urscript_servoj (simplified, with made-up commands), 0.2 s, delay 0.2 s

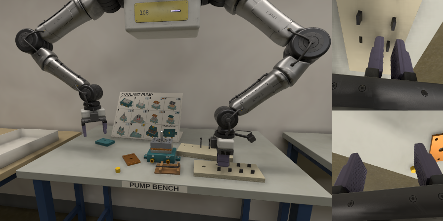R joints 18 62 -98 118 12 -56 52, 119 -301 990, 0 0 -100, -57 82 0, 72. L joints 31 45 -109 99 22 -51 -3, 191 245 914, 0 0 -100, 100 -4 0, 15. Torso joints 708. Base. Camera 817 111 1240, -97 -13 -21, -13 99 -1
right: servoj([0.3107, 1.0862, -1.7163, 2.0622, 0.2158, -0.9709, 0.9094])
right: rq_move(60)
left: servoj([0.5393, 0.7861, -1.9013, 1.7342, 0.3834, -0.8845, -0.0492])
left: rq_move(215)
set_torso([0.708])
set_base([0.000, 0.000, 0.0000])

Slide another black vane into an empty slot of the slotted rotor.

right: servoj([0.3110, 1.0869, -1.7163, 2.0631, 0.2162, -0.9712, 0.9092])
left: servoj([0.5427, 0.7793, -1.9103, 1.7251, 0.3815, -0.8788, -0.0416])
set_base([0.000, 0.000, -0.0001])
